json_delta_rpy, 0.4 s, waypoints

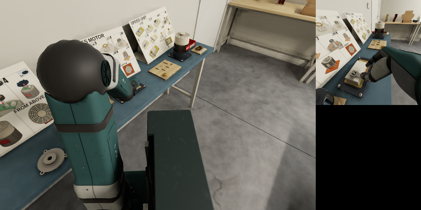R 80 -536 94, 48 -48 -74, -68 -73 3, 12, tips 15 27 125, 15 66 126, 7 42 73. Base. Head -92 48. Camera -63 95 641, -2 -67 -74, -100 4 0

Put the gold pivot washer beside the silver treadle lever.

{"arm": {"position": {"x": 0.0, "y": -0.4, "z": 2.1}, "rotation": {"roll": 0.1, "pitch": 0.0, "yaw": 0.1}, "grip": 0.17, "thumb": {"thumb_x": -1.0, "thumb_y": -4.0, "thumb_z": 1.0}, "index": {"index_x": -1.0, "index_y": 5.0, "index_z": 1.0}, "middle": {"middle_x": 0.0, "middle_y": 0.9, "middle_z": 1.4}}, "head": {"pan": 0.1, "tilt": 0.0}}
